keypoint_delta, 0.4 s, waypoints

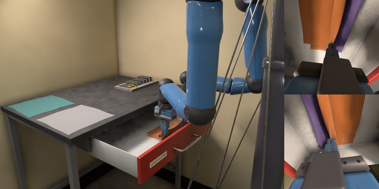R 215 505 1194, -2 100 2, -78 -3 63, 2. L 95 506 1046, -2 100 2, 77 3 -63, 2. Base. Camera 1210, -1 29 96, 100 3 0

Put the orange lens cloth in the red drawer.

R512512491500499499507500494 L511512490507499495500500500 B500500500
